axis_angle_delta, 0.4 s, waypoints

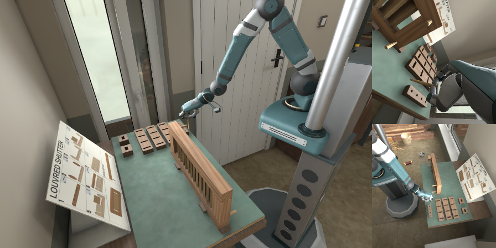R 462 324 127, 42 -6 -91, 44 89 15, 0, tips 17 35 106, 19 55 107, 7 44 63. Base. Camera -226 881 649, 66 -53 -53, -65 -76 -5

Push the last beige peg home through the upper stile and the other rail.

position: -8.5 1.9 0.6; rotation: 0.34 0.80 -0.50 24.8; gripper: 0.0; thumb: 0.0 0.5 -0.2; index: 0.0 -0.4 -0.2; middle: 0.0 0.0 0.0
